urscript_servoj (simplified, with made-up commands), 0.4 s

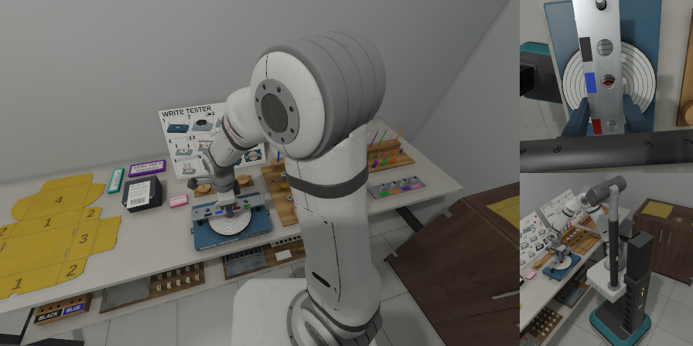R joints -38 18 125 0 38 113, 382 255 958, -1 0 -100, 96 26 -1, 42. Torso joints 514. Base. Camera 2 150 1544, 68 0 -74, 0 -100 0
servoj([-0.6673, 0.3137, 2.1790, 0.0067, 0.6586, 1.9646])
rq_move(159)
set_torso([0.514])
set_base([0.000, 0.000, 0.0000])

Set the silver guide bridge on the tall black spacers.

servoj([-0.6665, 0.3133, 2.1821, -0.0037, 0.6483, 1.9722])
rq_move(130)
set_base([0.000, 0.000, -0.0001])
